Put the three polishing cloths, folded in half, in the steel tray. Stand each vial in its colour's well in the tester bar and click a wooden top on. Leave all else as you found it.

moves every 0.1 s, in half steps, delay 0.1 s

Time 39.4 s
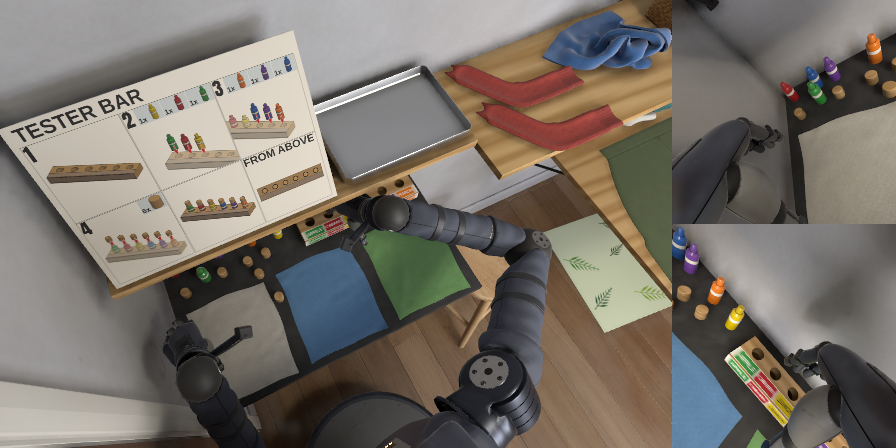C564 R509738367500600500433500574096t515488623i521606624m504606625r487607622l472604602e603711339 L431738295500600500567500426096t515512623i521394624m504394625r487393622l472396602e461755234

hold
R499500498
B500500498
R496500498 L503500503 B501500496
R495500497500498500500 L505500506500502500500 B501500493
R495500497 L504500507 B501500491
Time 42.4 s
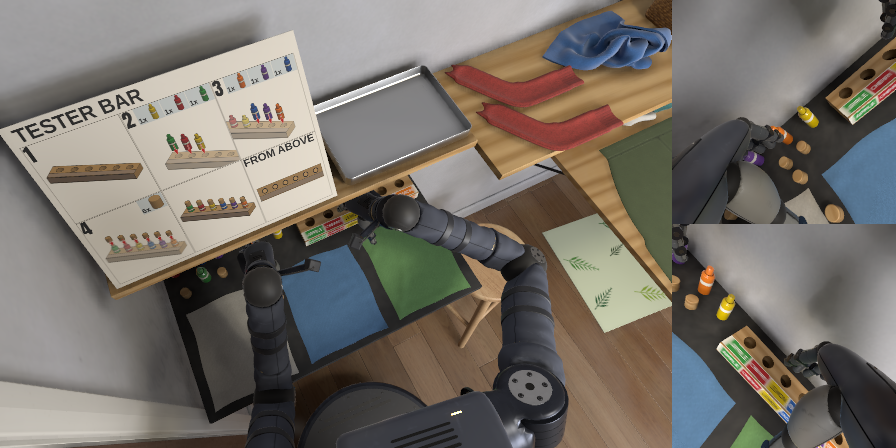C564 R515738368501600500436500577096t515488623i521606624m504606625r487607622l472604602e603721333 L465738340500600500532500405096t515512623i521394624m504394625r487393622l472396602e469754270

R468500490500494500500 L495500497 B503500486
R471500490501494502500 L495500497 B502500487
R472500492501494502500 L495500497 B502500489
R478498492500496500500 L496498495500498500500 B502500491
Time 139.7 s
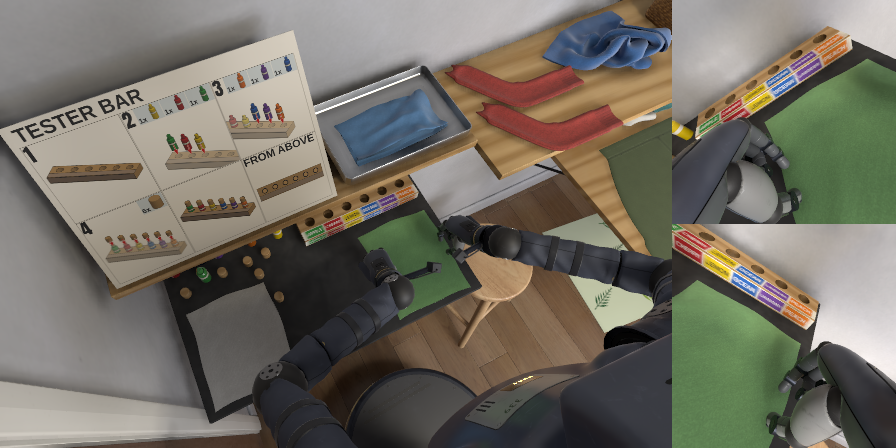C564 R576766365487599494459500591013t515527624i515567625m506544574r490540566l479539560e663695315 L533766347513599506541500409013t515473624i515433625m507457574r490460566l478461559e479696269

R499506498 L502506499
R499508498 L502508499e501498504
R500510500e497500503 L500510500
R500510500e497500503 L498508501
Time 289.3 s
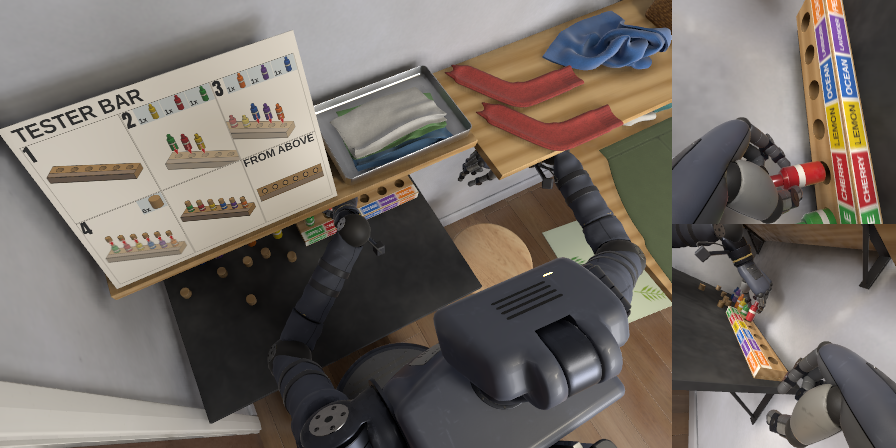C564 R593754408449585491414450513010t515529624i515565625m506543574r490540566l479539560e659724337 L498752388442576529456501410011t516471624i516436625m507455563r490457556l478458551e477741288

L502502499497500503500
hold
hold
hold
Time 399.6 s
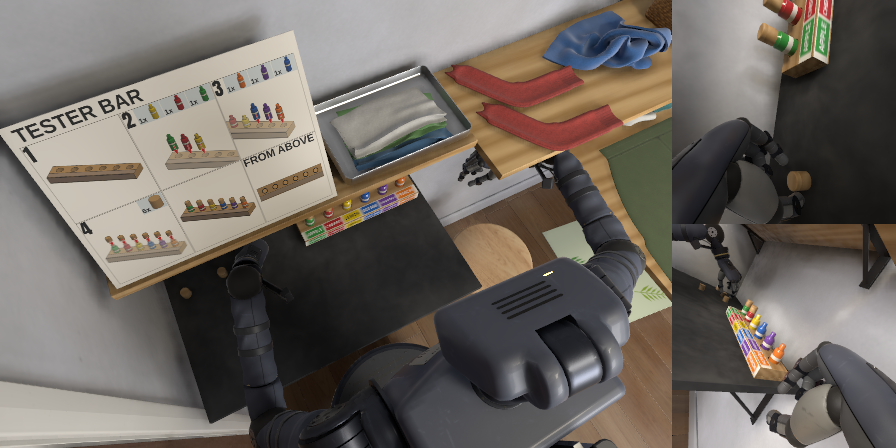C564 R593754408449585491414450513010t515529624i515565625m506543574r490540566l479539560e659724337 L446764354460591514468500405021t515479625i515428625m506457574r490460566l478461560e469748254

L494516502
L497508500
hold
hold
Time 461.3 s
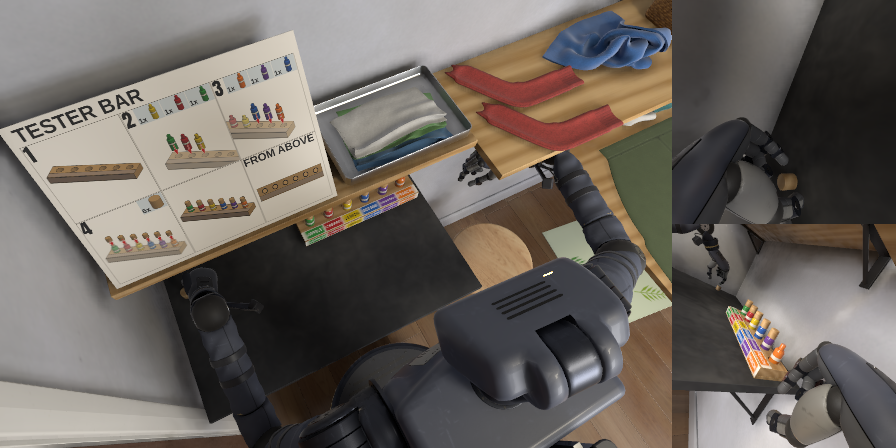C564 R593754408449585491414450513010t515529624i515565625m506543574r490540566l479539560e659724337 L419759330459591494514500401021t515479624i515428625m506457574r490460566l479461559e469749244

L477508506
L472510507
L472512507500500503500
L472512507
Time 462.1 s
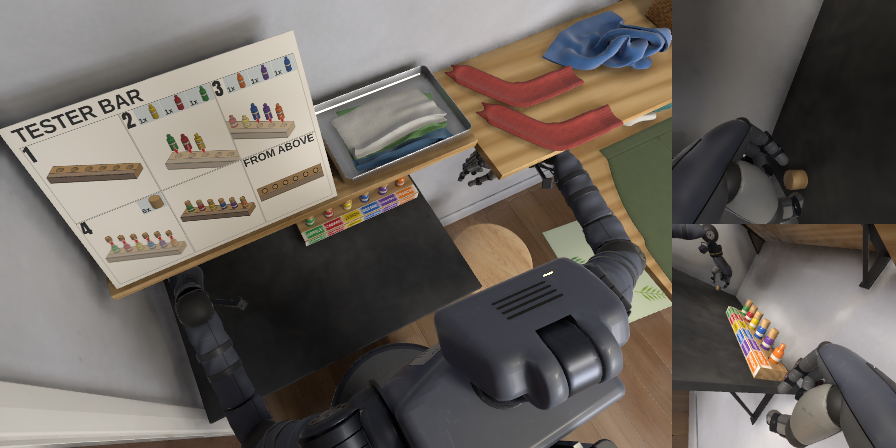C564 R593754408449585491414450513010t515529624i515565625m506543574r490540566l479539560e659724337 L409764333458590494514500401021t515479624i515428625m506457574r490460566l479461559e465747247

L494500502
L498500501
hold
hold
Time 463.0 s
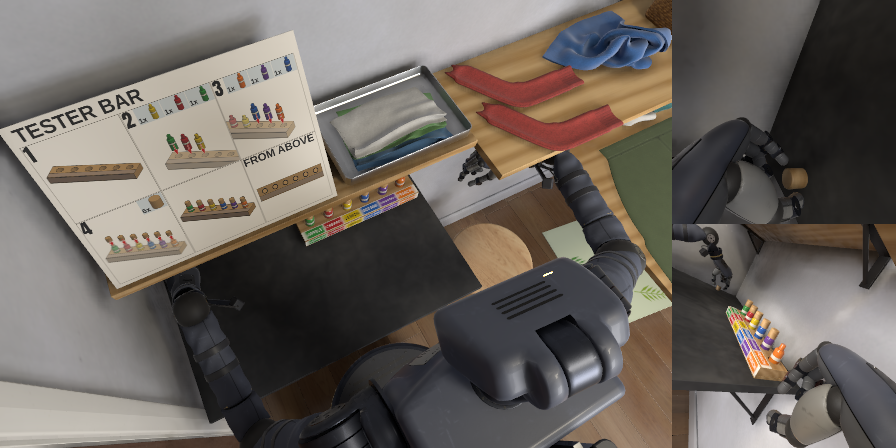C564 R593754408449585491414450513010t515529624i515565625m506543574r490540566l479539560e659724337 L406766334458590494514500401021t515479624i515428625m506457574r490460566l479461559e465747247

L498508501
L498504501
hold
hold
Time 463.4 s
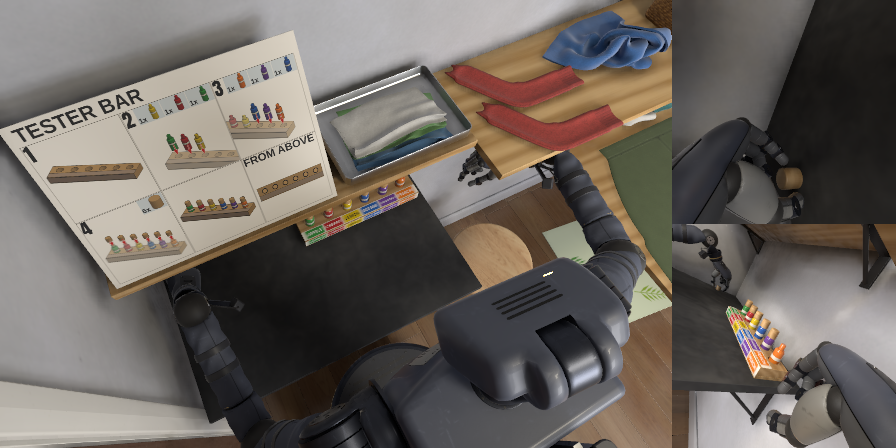C564 R593754408449585491414450513010t515529624i515565625m506543574r490540566l479539560e659724337 L406768334458590494514500401021t515479624i515428625m506457574r490460566l479461559e465747247

Lt500496500i500505500
hold
Lt500496500i500505500
Lt500496500i500506500
hold
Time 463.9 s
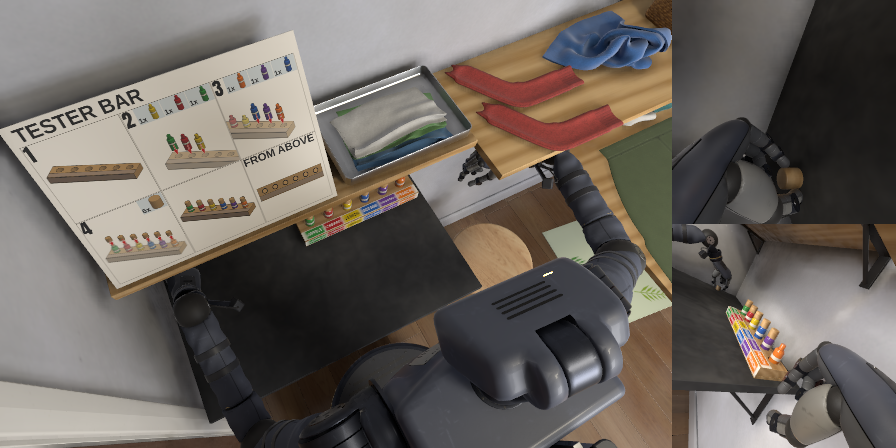C564 R593754408449585491414450513010t515529624i515565625m506543574r490540566l479539560e659724337 L406768334458590494514500401013t515474624i515434626m506457574r490460566l479461559e465747247

Lt500497500i500506500
Lt500499500i500502499
Lt500497499i500505498r500500499
Lt500492498i501508497m500500497r500500497l500500498
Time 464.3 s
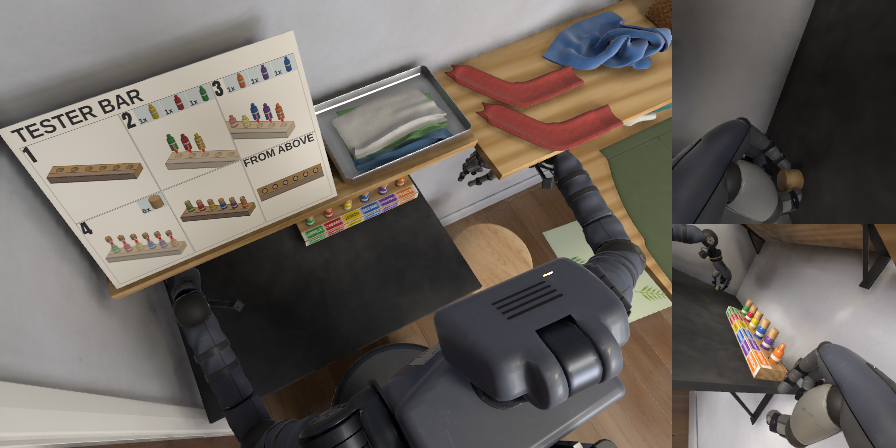C564 R593754408449585491414450513010t515529624i515565625m506543574r490540566l479539560e659724337 L406768334458590494514500401011t515473624i515437625m506457574r490460566l479461559e465747247

Lt501490497i502509497l501500497
Lt501490498m500500497r500500497
Li501509498m500500497r500500497l501499497
Lt501490498m500500497r500500497
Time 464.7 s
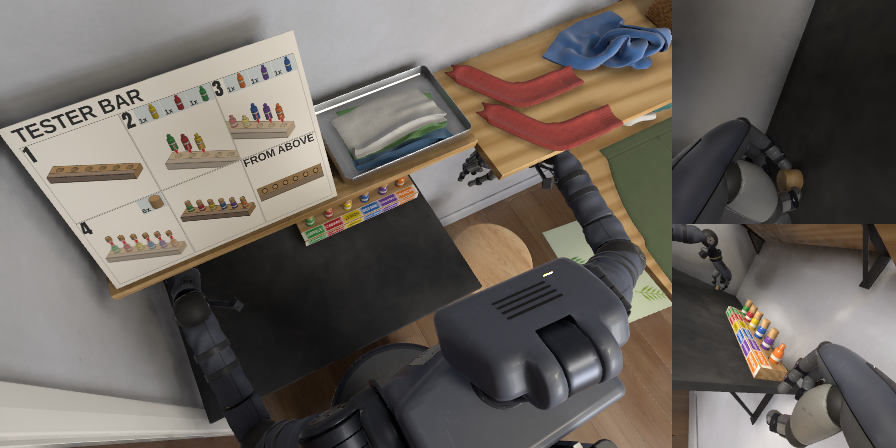C564 R593754408449585491414450513010t515529624i515565625m506543574r490540566l479539560e659724337 L406768334458590494514500401009t515472624i516438625m506457571r490460563l479461557e465747247

Lm500500497r500500497l500500498
Li501510497m500500497r500499497l500500498
Lm500500497l500500498
Lm500500497r500499498l500499498
L503492500
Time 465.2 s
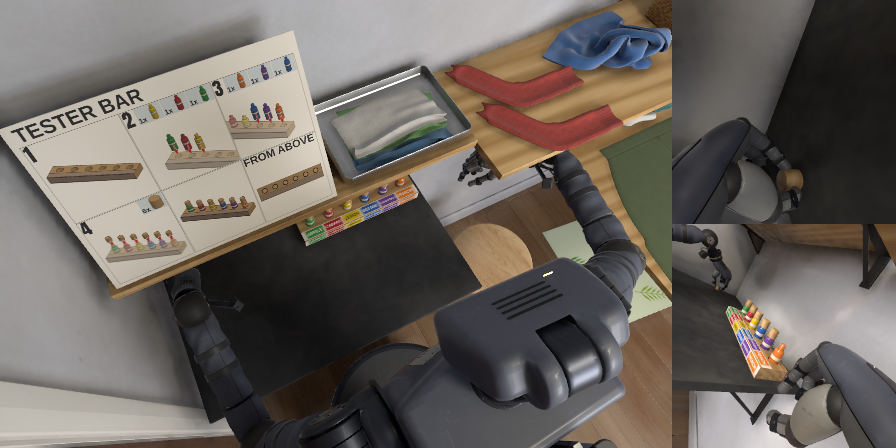C564 R593754408449585491414450513010t515529624i515565625m506543574r490540566l479539560e659724337 L406768334458590494514500401009t515471624i515438625m506456567r490459559l479460553e465747247

L510480502m500499498r500499498l500499499
L521470506500502500500
L534464513500504500500
L548468517499506498500m500499499r499498499l500499499
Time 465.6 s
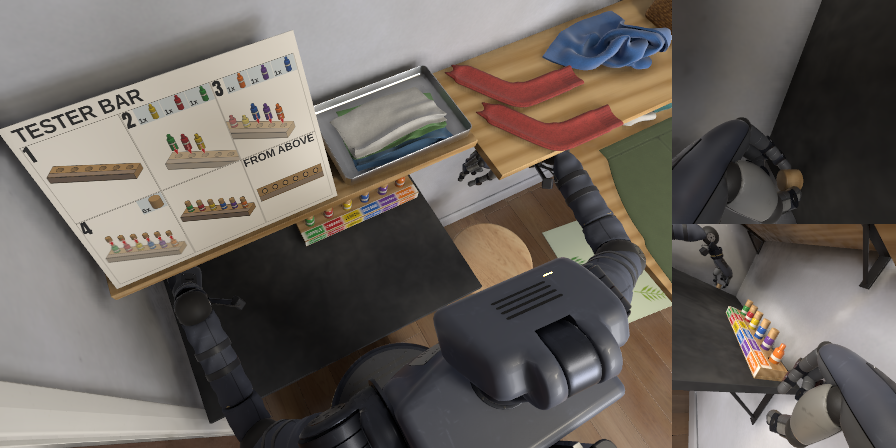C564 R593754408449585491414450513010t515529624i515565625m506543574r490540566l479539560e659724337 L409763335457590495513500401010t515472624i515438625m507455564r490458556l478459552e465747248

L558476519499506498500
L565482521500508500500e521510516
L567486524500510500500
L567488524500510500500
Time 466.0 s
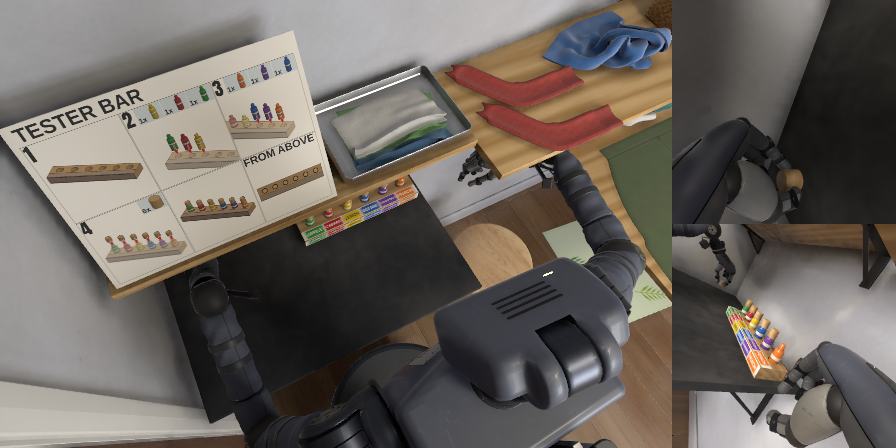C564 R593754408449585491414450513010t515529624i515565625m506543574r490540566l479539560e659724337 L423758339457590497508500400010t515472624i515438625m507454563r489457556l478458551e469749251

L567490524500512500500
L567492524500514500500
L567492524499514498500
L566490526499512498500
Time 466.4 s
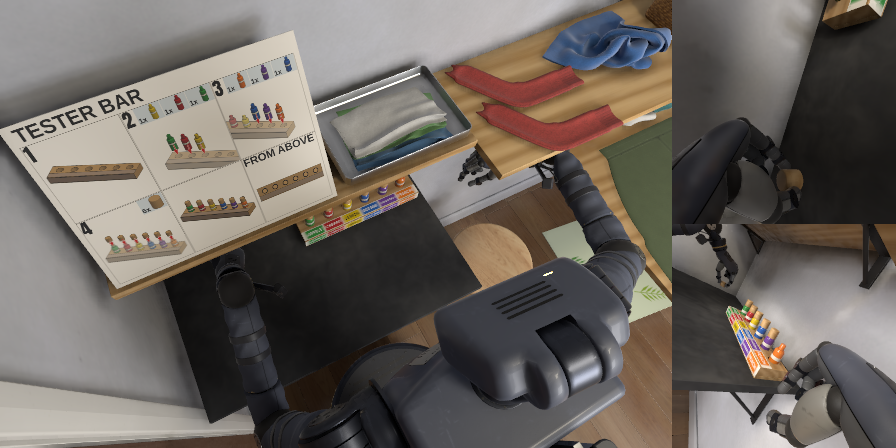C564 R593754408449585491414450513010t515529624i515565625m506543574r490540566l479539560e659724337 L436756344457590500499500400010t515472624i515438625m507454563r489457556l478458551e472750254

L566490526500512500500
L566492526502514499500
L567492524502514499500
L567492524500514500500e525506526
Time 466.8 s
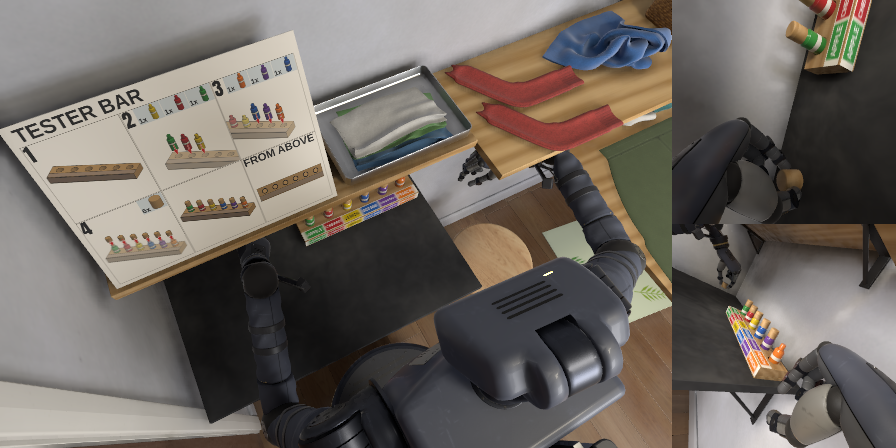C564 R593754408449585491414450513010t515529624i515565625m506543574r490540566l479539560e659724337 L451754350457590505489500401010t515472624i515438625m507454563r489457556l478458551e475751258

L566490526500514500500e519502526
L567490527500514500500e494494521
L567492524500514500500e492492522
L565492524499512498500e495492525
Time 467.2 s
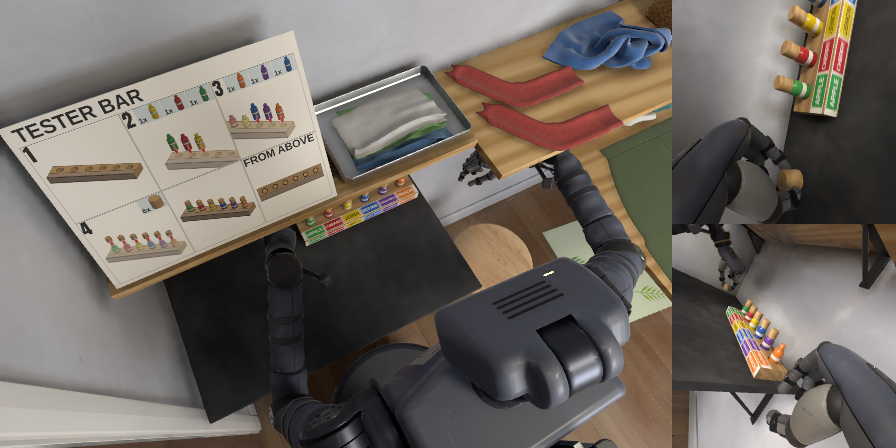C564 R593754408449585491414450513010t515529624i515565625m506543574r490540566l479539560e659724337 L466752356458590509479500402010t515471624i515438625m507454563r489457556l478458551e477751263

L567492527500512497500e489488527
L567494527502514499500e486488530
L566494529500512500500t502489497e487486534
L564494530500512500500e490484537
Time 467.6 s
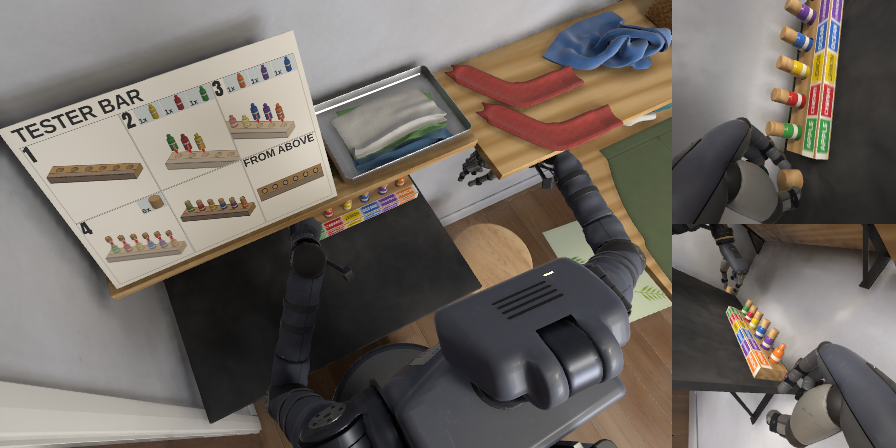C564 R593754408449585491414450513010t515529624i515565625m506543574r490540566l479539560e659724337 L481750362459590513469500405010t515471624i515438625m507454563r489457556l478458551e476749269

L564494530502512499500e485478538
L566496529500512497500e479474544
L566496529499512498500e480470548
L564494530500512500500e494474546
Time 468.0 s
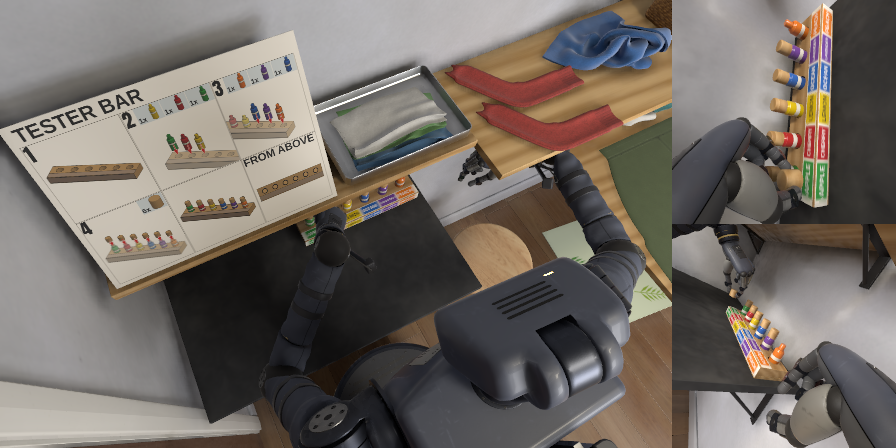C564 R593754408449585491414450513010t515529624i515565625m506543574r490540566l479539560e659724337 L496749369461590517461500408010t516471624i515438625m507454563r489457556l478458551e472744279

L564494530502512499500e516484541
L564496530502512499500
L565494531500512500500
L564496533500510500500
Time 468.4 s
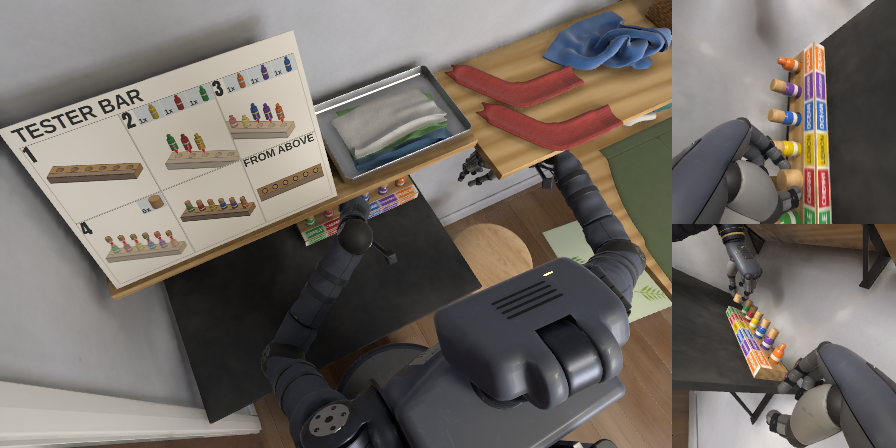C564 R593754408449585491414450513010t515529624i515565625m506543574r490540566l479539560e659724337 L511748375462590520453500412010t516471624i515438625m507454563r489457556l478458551e475740288

L562496537502508499500
L562498537502506499500
L562498537500508500500e526474543
L561498538500508500500e508458550
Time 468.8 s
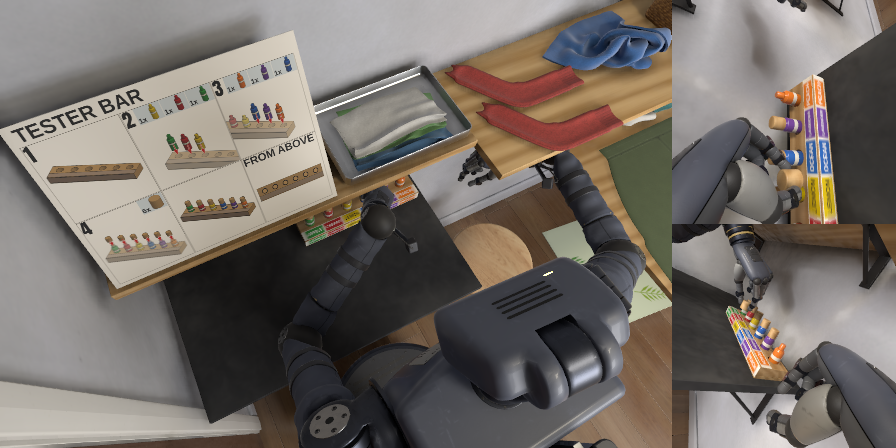C564 R593754408449585491414450513010t515529624i515565625m506543574r490540566l479539560e659724337 L527747384464590523446500416010t516471624i515438625m507454563r489457556l478458551e485735300

L559498539502506499500e502450553
L559498539502506499500e507448552
L556498542502508499500e513446549
L549498545500506497500e515442550
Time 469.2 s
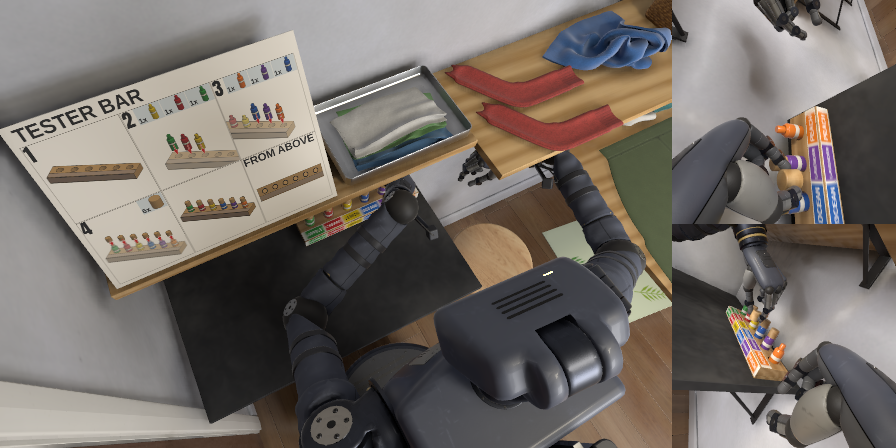C564 R593754408449585491414450513010t515529624i515565625m506543574r490540566l479539560e659724337 L540747394465590525442500418010t516471624i515438625m507454563r489457556l478458551e487723312

L538498552499504498500e519440547
L526500556e522440542
L515500555t500490497e523448533
L506500547e519460523
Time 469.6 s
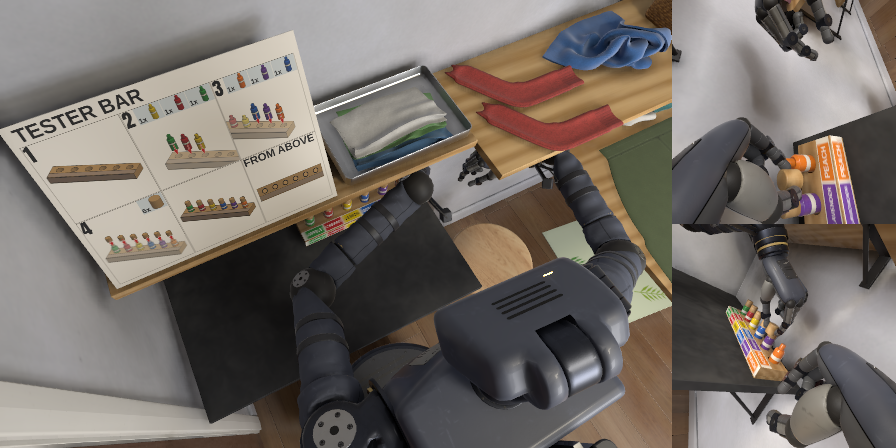C564 R593754408449585491414450514010t515529624i515565625m506543574r490540566l479539560e659724337 L548747404465590525440499420010t516471624i515438625m507454563r489457556l478458551e491713319

L501500536e516472516
L498500523e508482509
L498500510
L498500501502500499500
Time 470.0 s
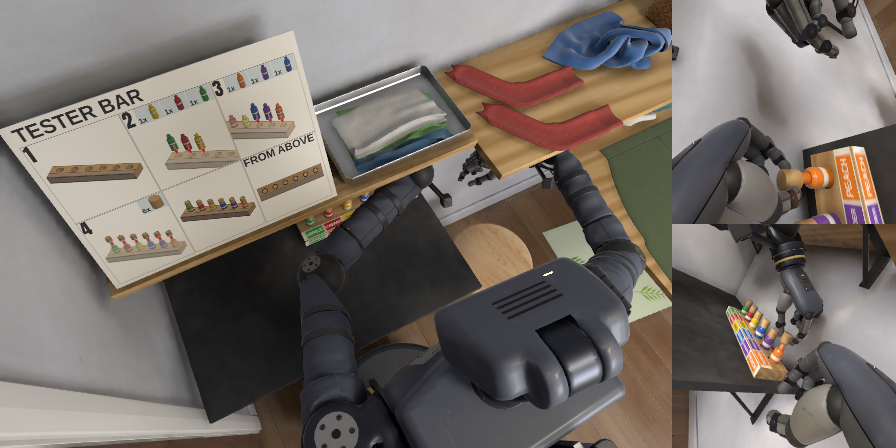C564 R593754408449585491414450513010t515529624i515565625m506543574r490540566l479539560e659724337 L549747412466590525440499420010t515471624i515438625m507454563r489457556l478458551e495706323

hold
hold
L500502500
L503504500e500490503
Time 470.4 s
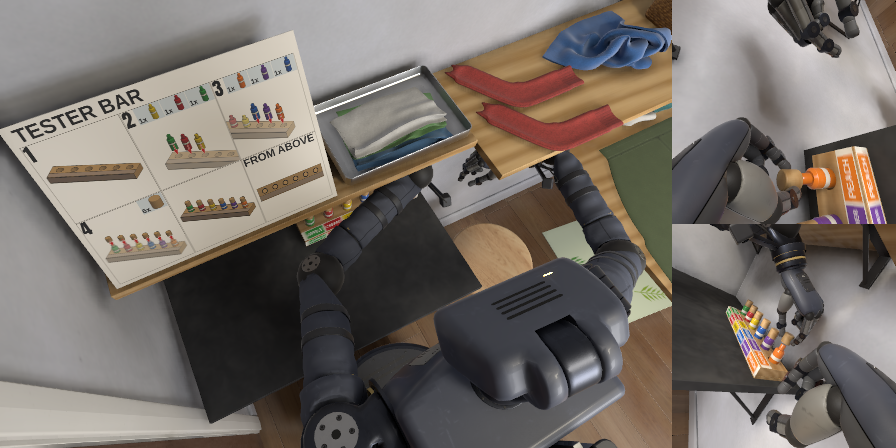C564 R593754408449585491414450513010t515529624i515565625m506543574r490540566l479539560e659724337 L549747412466590526440500420010t515471624i515438625m507454563r489457556l478458551e495706323

L503506500e497486505
L500508500e495490504
L499510498e497494503
L499508498e497492503
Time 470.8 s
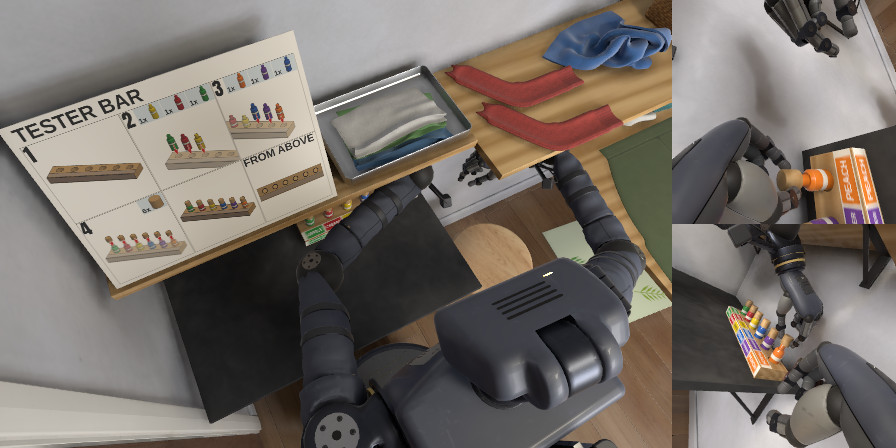C564 R593754408449585491414450513010t515529624i515565625m506543574r490540566l479539560e659724337 L549749412466590526440500420010t515471624i515438625m507454563r489457556l478458551e494704324

L499506498e498492504
L500504500e498490504
hold
hold
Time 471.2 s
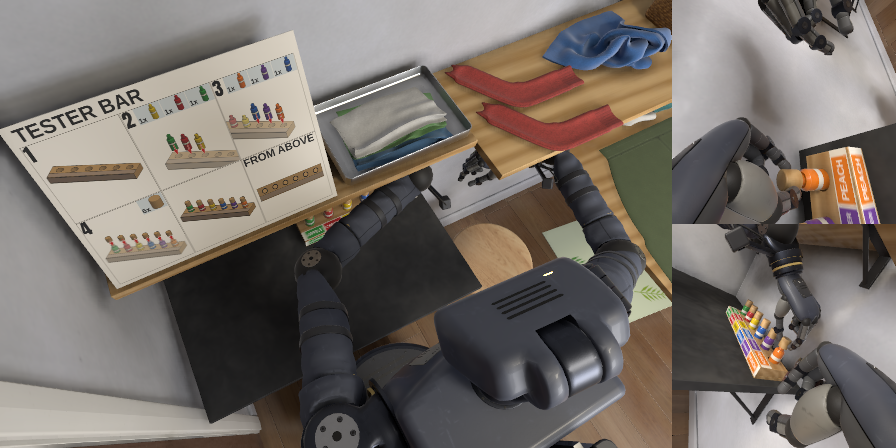C564 R593754408449585491414450513010t515529624i515565625m506543574r490540566l479539560e659724337 L549750412466590526440500420010t515471624i515438625m507454563r489457556l478458551e494702325

hold
Lt502484495i503515495m500501500
L499502498t502480494i503519493e495488504
L499504498t502479493i503520492e497486505
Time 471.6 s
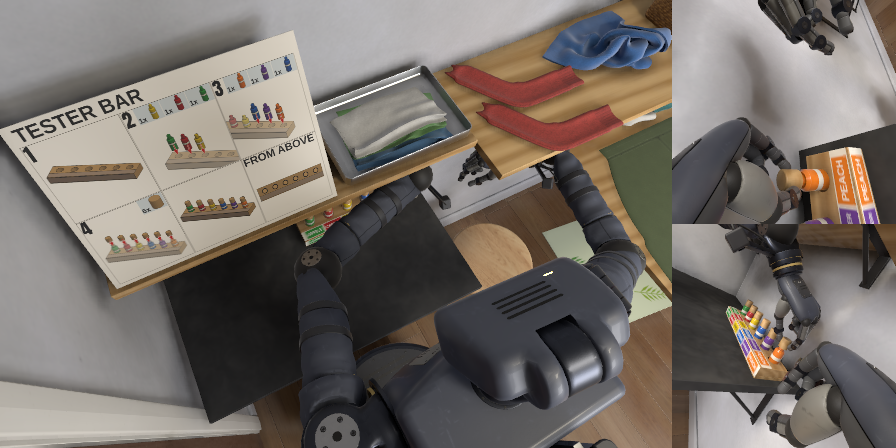C564 R593754408449585491414450513010t515529624i515565625m506543574r490540566l479539560e659724337 L549750412466590526440500420009t515471624i515438625m507455563r489457556l478458551e494702325

L498506501i503518493e500492503
L498508501t501486495i503515494e501496502
L496508501
L496508501
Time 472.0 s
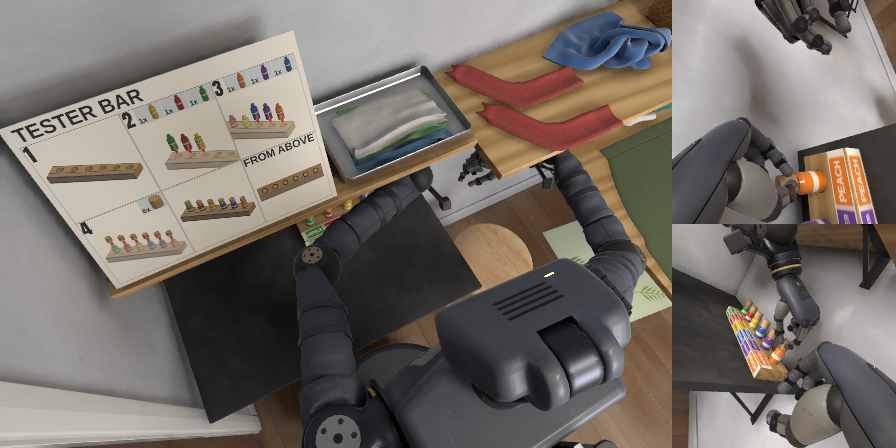C564 R593754408449585491414450513010t515529624i515565625m506543574r490540566l479539560e659724337 L549751412466590526440500420000t516465622i517445623m507455563r489457556l478458551e493700325

L494508502
L494510502
L493512504
L493514504
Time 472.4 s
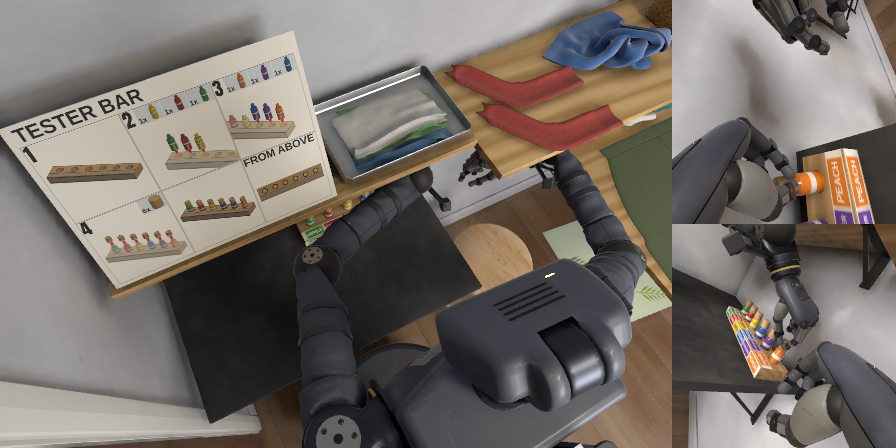C564 R593754408449585491415450513010t515529624i515565625m506543574r490540566l479539560e659724337 L550752412466590526440501420000t516464622i518450622m507455563r489457556l478458551e493700325

L493514504
L491512505i500506497
hold
Lt499505503i498490505m500501511r501503510l501503509
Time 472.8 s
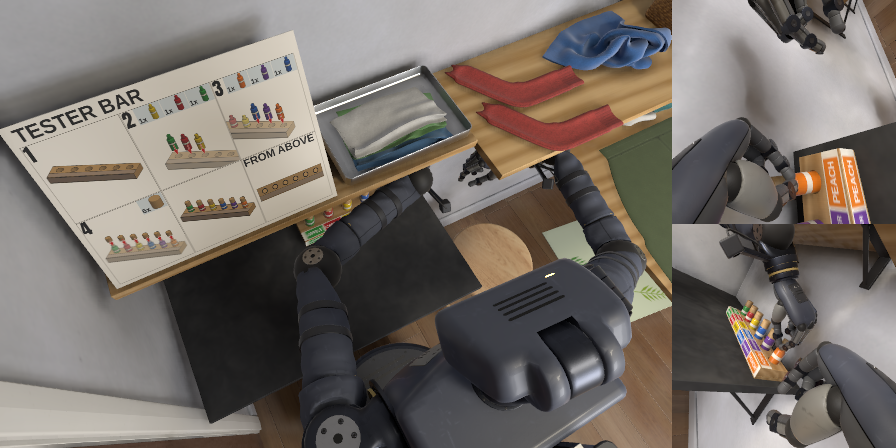C564 R593754408449585491415450513010t515529624i515565625m506543574r490540566l479539560e659724337 L550753411466591526440500420000t516463622i518453621m507455563r489457556l478458551e493701325

Li498492505
Li499494504
Lt499497500
Lt499493499i500503499
